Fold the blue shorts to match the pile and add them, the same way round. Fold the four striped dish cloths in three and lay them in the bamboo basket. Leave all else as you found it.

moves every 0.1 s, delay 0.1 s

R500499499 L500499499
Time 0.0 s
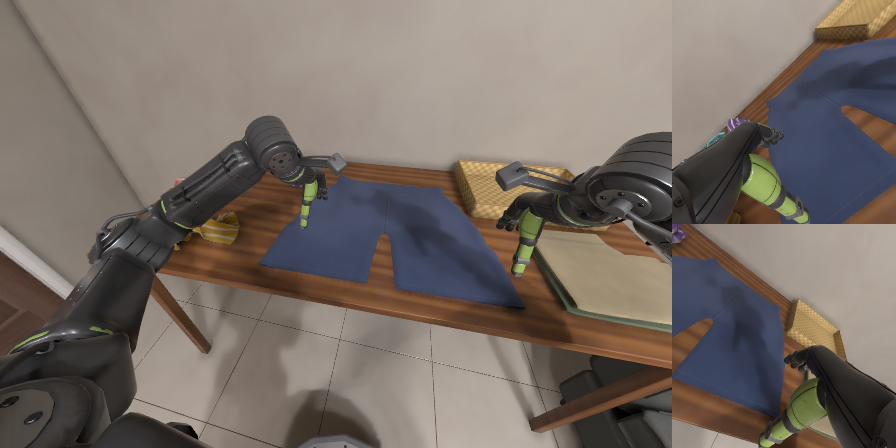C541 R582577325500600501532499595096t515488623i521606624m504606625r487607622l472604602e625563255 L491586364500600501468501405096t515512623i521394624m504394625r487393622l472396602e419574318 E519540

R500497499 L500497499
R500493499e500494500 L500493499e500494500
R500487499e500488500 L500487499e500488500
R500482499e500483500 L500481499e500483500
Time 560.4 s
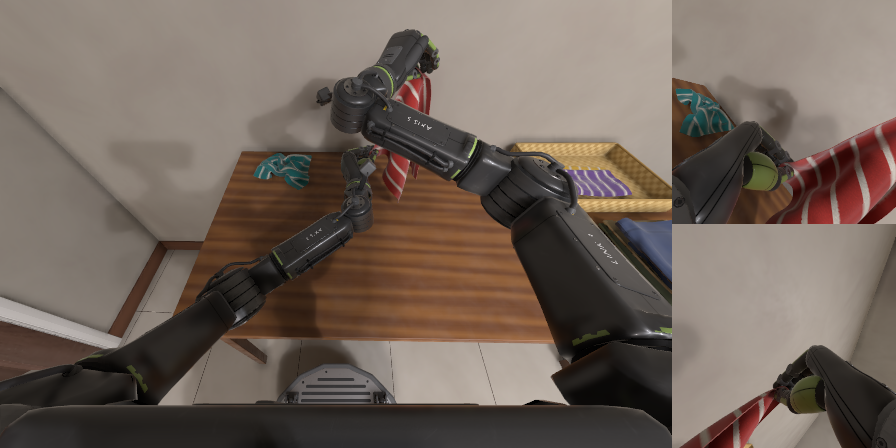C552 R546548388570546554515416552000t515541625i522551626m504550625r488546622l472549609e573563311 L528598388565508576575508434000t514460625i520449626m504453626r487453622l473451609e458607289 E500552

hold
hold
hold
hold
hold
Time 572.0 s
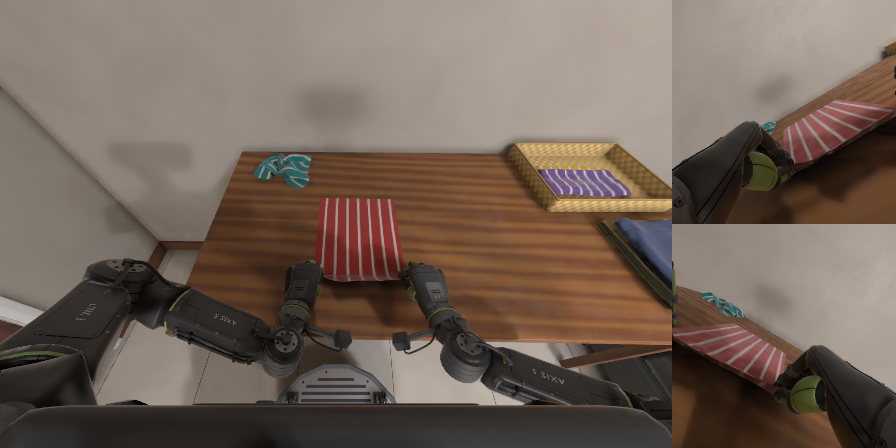C552 R546639317483582555500444583000t515541625i522551626m504550626r488546622l472549609e622598237 L494640318518581555498556417000t514459625i520448626m504452626r487453622l473451609e413596289 E500552

L500499500501500500500
R500499500
R500499501
hold
hold
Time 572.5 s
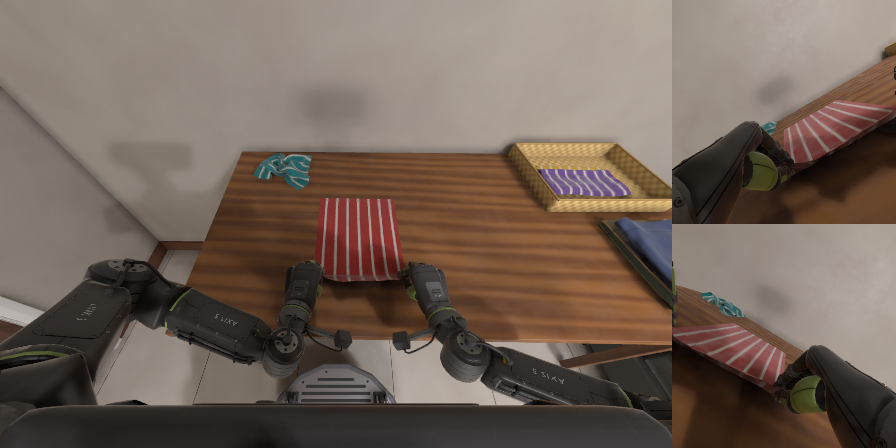C552 R546639317483582555500444583000t515541625i522551626m504550626r488546622l472549609e622598237 L494640318518581556498557418000t514459625i520448626m504452626r487453622l473451609e413596289 E500552

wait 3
Rt502518493i498489496m501495497r499501500l500501500 Lt503482493i500512495m500505497r500499500
R499500499t501510496i498495498m500500498r499506500l499505500 Lt503490496i500505498m500499499r500495500l499495500
Rt501497499i499508501m500508500r499512500l499510500 Lt502502499i500495500m500490500r500492500l499487501
Rt501491500i499511500m500511500r500510500l500516501 Lt501510500i499488500m501487500r500489500l499486501
Rt502491499i499509498m500511500r501509500l501510500 Lt501511501i500488500m501487500r501492499l500492500
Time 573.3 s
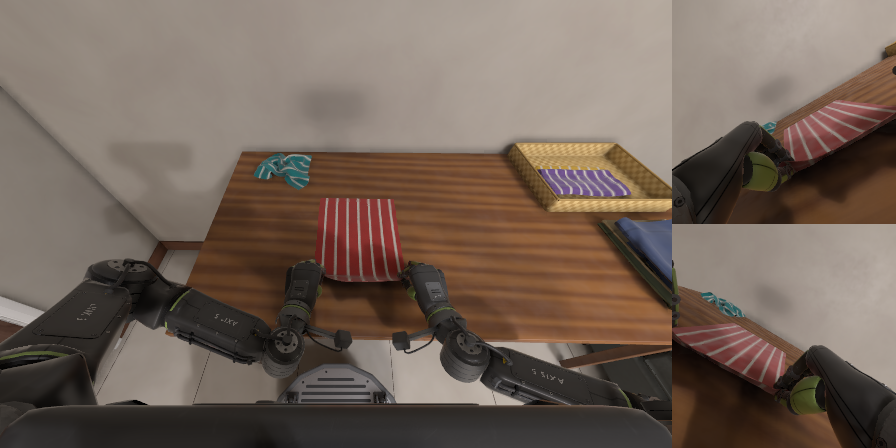C552 R546639317483582555500444583000t513539625i521551626m504553625r487553622l471554609e622599237 L494640318518581556498557418000t514459624i521447626m504449625r487449622l472445610e413596289 E500552

Rt500493500i500509498m500505500r501506500l501505499 Li500494499m500493500r500492500l501495499
Ri500505500r500504500l501501499 Lt500502500m500498500
hold
Rl500501500
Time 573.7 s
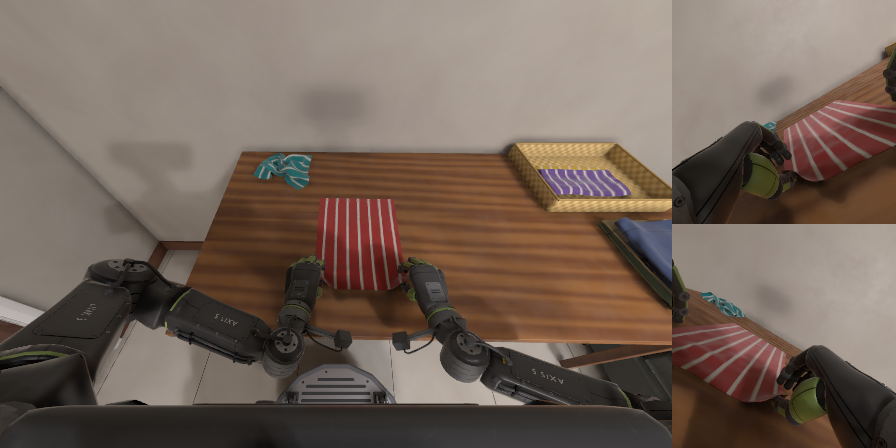C552 R546639317483582555500444583017t515531624i521563625m504562625r488562622l472564609e622599237 L494640318518581556498557418017t515469625i521437625m504437625r487438622l472435609e413596289 E500552

Ri500499500 L499500499
R500500499t500501500
L499500498
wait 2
R499498499 L500498500
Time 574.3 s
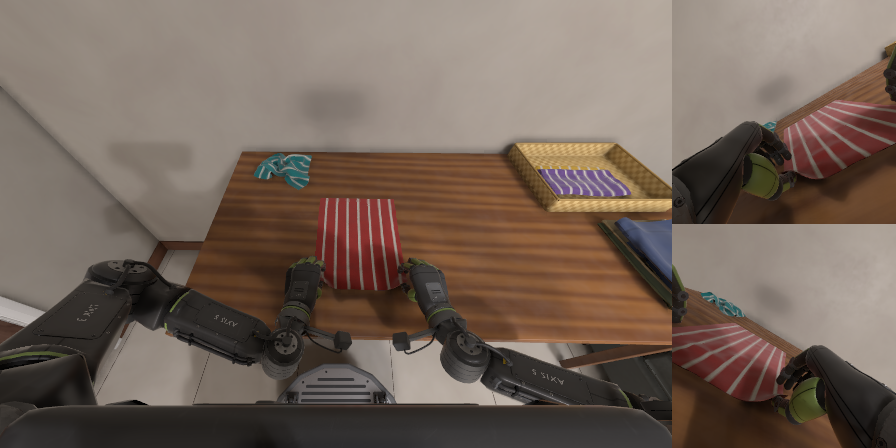C552 R546639317483582555500444583016t515531624i521562625m504562625r487563622l472565609e622599237 L494640318518581556498557418016t515468624i521437625m504437625r487437622l472435609e413597289 E500552

R499496498 L500496499
R500493497 L500492497
R500489496 L499489495
R499486495 L499486495
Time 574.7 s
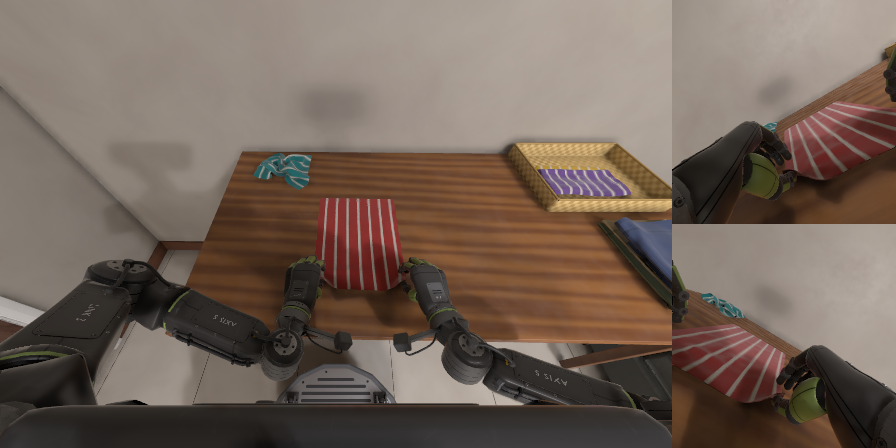C552 R546637316483582555500444583016t515531624i521562625m504562625r487563622l472565609e622598236 L494638317518581556498557418016t515468624i521437625m504437625r487437622l472435609e413597289 E500552

R499484494 L500484495
R499484494 L500484495
R500486495 L499487495e501496503
R499490496 L499491496
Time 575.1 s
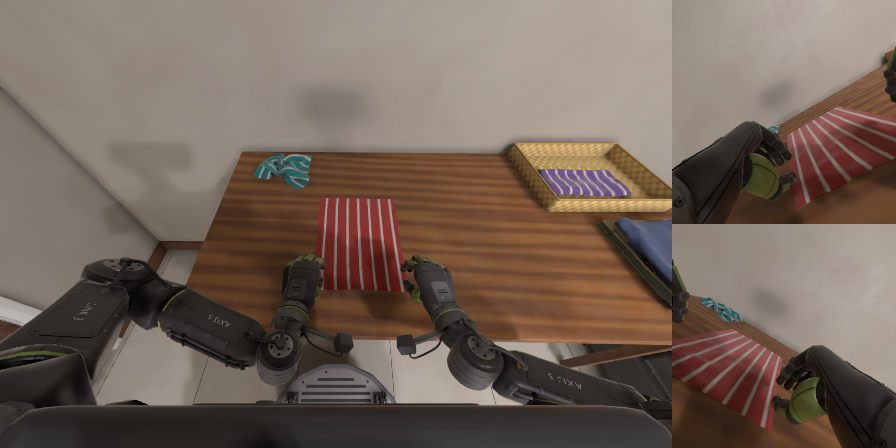C552 R546631314483582555500444583016t515532624i521562625m504562625r487563622l472565609e624596236 L494631315518581556499557418016t515468624i521437625m504437625r487437622l472435609e412596289 E500552

R499495498 L500495498
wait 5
L499500500
hold
hold
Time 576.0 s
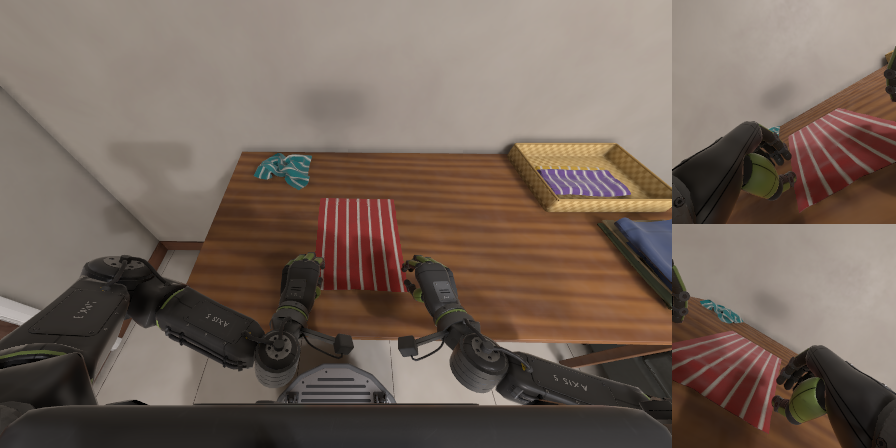C552 R546630313483582555500444583016t515532624i521562625m504562625r487563622l472565609e625595236 L494630314518581556498557418016t515468624i521437625m504437625r487437622l472435609e412595290 E500552

R500499503498500499500t500497500i500502500m500502500r500503500l500502500 L500500504497501501500t500503500i500498500m500498500r500497500l500498500
R500499508495500498500t500489500i500511500m500511500r500511500l500511500 L500499508494501502500t500511500i500490500m500490500r500489500l500490500
R499499516491499497500 L500499516490501504500l500490500
R498499523487499496500e497500531 L500500522486502505500m500493500
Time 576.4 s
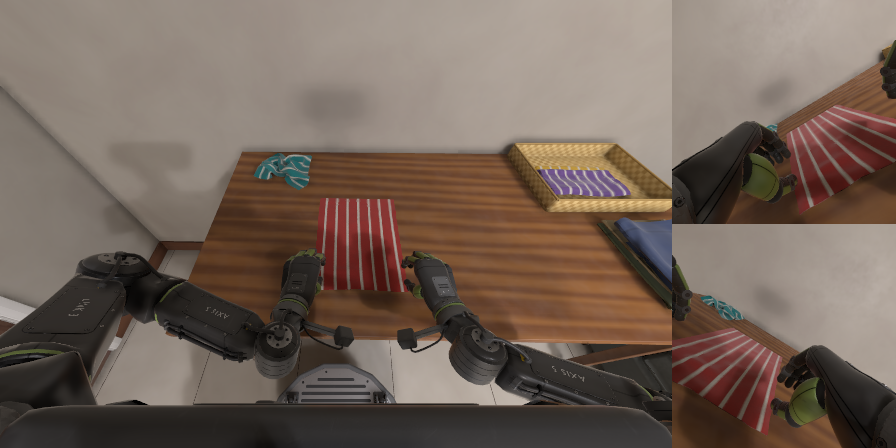C552 R546630315485585551499448586029t515525624i521569625m504569625r487570622l472572609e624595238 L494630317517585551496552415029t515475624i521431625m504431625r487430622l472428609e412594291 E500552

R498500526484498495500 L500500526484502506500
R499502527483498494500 L501501527483502506500e499475515
R499505527483498494500 L501504527483502506500e502476515
R498508526483498494500 L501508527483502506500e505480513
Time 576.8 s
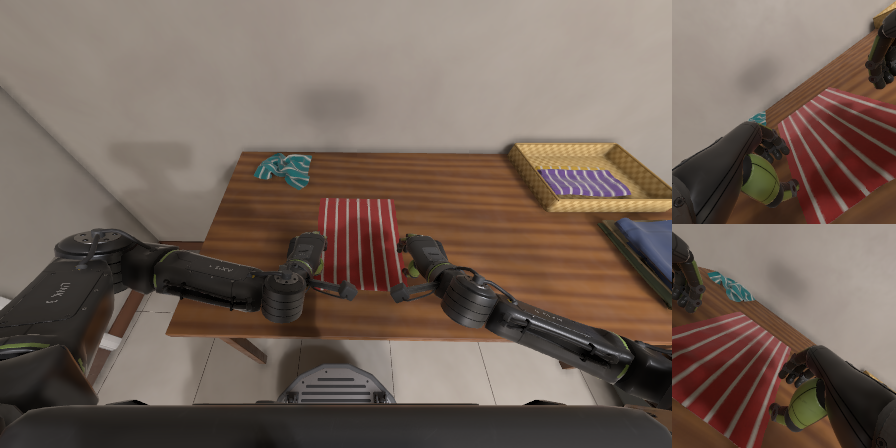C552 R546631326491595530494470595038t515521624i521573625m504573625r487574622l472576609e622595252 L494632327510595529490530405037t515479624i521427625m504427625r487426622l472424609e411585296 E500552

R498514525483498494500 L501513526483502506500e508486511
R498517524484499495500 L501517524485501505500e511490510
R498515518488500496500 L501515517489501504500
R499510511493500498500 L500510511493500503500
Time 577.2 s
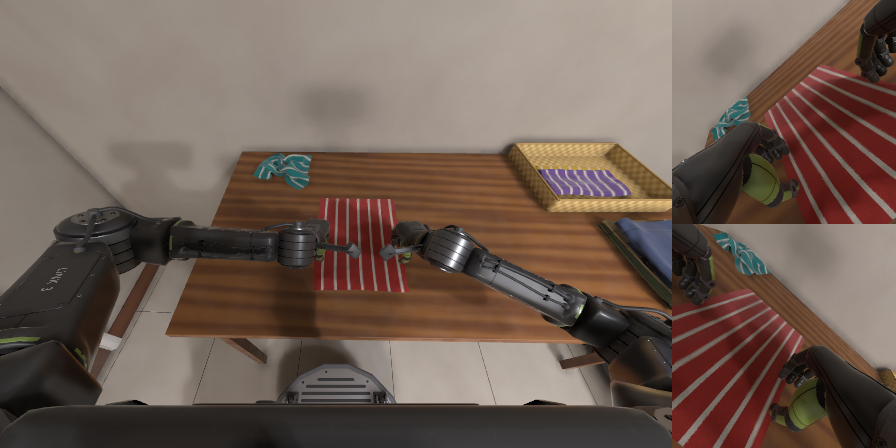C552 R546638336498600505490494599038t515521624i521573625m504573625r487574622l472576609e615596266 L495639337502600505487505401037t515479624i521427625m504427625r487426622l472424609e414578300 E500552

R499504504497499499500 L500504504
L499500500499500500500
L499499499
R500499499
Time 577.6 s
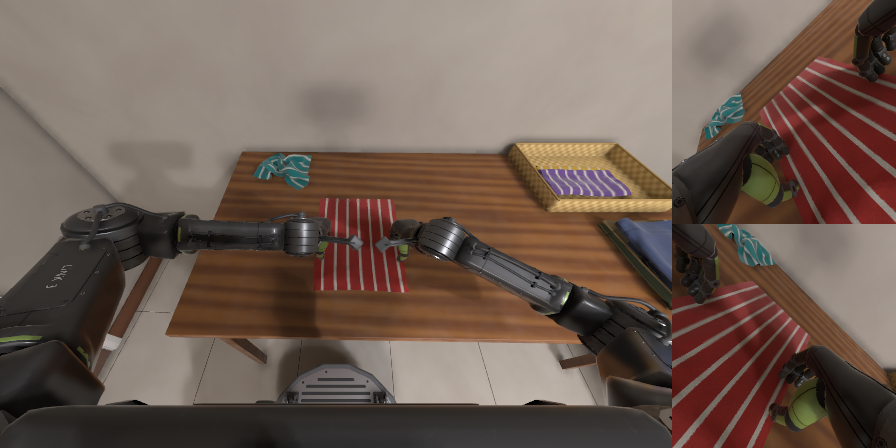C552 R546640338500600501489499599038t515521624i521573625m504573625r487574622l472576609e613597270 L495640339500600500486500401037t515479624i521427625m504427625r487426622l472424609e416577302 E500552

R500500499
R500503499 L500503499
R500506499 L499505499501500500500
hold
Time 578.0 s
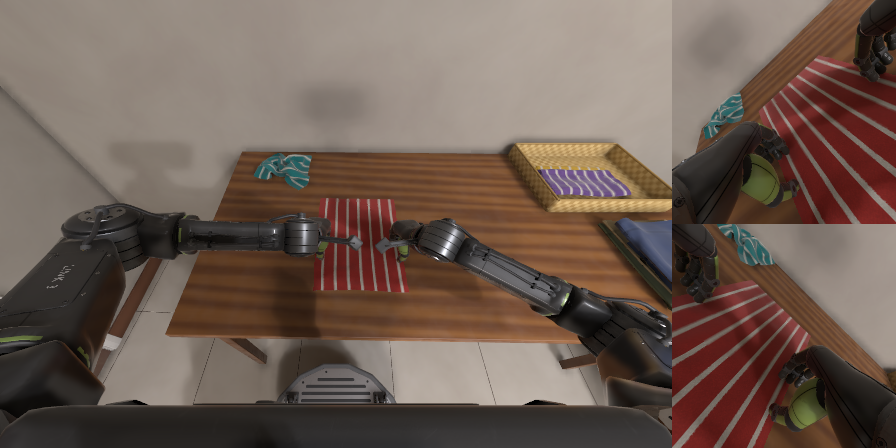C552 R546641338500600501489499599038t515521624i521573625m504573625r487574622l472576609e613597270 L495642339500600500486500401037t515479624i521427625m504427625r487426622l472424609e416578302 E500552

R500501498 L499500499
hold
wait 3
R499499500 L500500499
R499500500 L500501499
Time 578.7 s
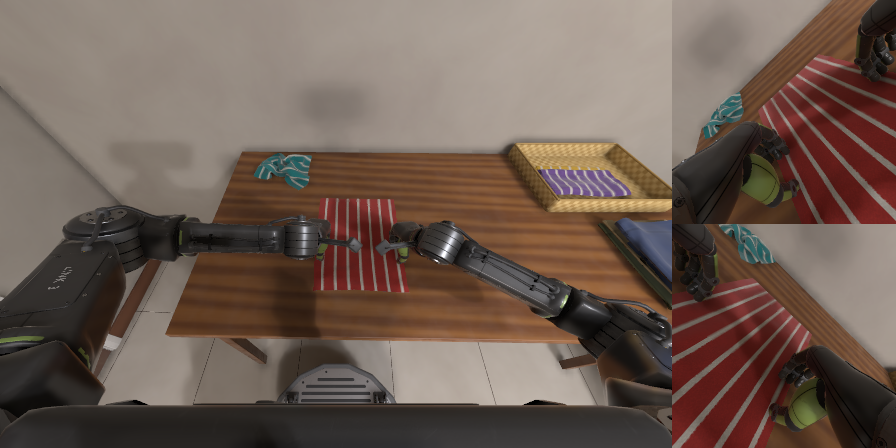C552 R546642337500600501489499599038t515521624i521573625m504573625r487574622l472576609e613597269 L494642339500600501486501401037t515479624i521427625m504427625r487426622l472424609e416578301 E500552

R499502499 L500502499
R499504499 L500504499
R499504499 L499505499
R499503500500501499500 L499504499
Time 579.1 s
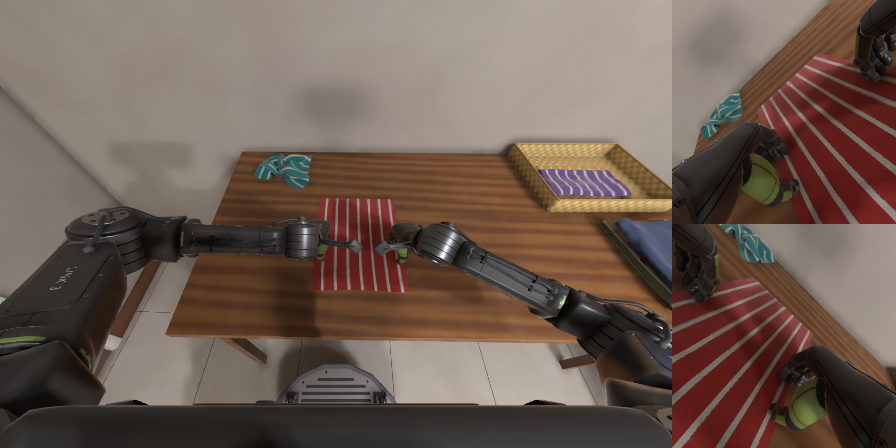C552 R546643338500600501489499599038t515521624i521573625m504573625r487574622l472576609e612598269 L495644339500600501486501401037t515479624i521427625m504427625r487426622l472424609e417579301 E500552

R500499499500500500500 L499498499
R500499499500500500500
L500498500
hold
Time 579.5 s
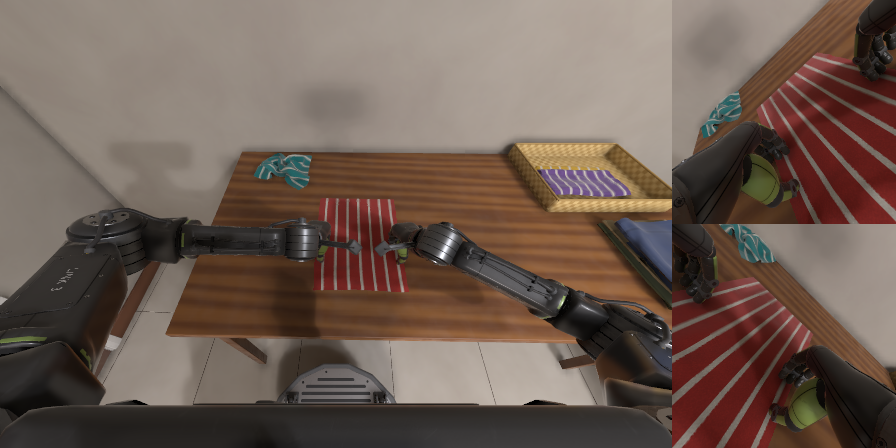C552 R546644338500600501489499599038t515520624i521573625m504573625r487574622l472576609e612598269 L495644339500600501486501401037t515479624i521427625m504427625r487426622l472424609e417580301 E500552

hold
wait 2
R500501499t501500500 L499501500
R500502499 L499502500
L499503499
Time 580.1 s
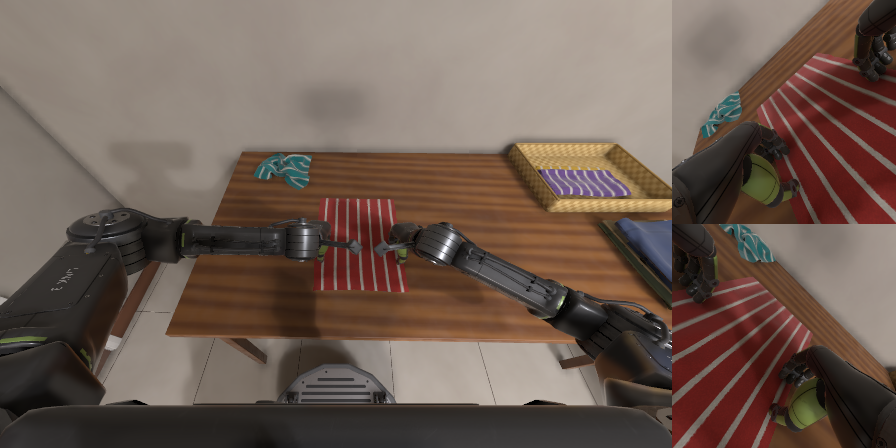C552 R546644338500600501490499599038t515520624i521573625m504573625r487574622l472576609e612598269 L495644339500600501486501401037t515479624i521427625m504427625r487426622l472424609e417580301 E500552

R500503499 L499503499
hold
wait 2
Rt501501501
Ri501500500
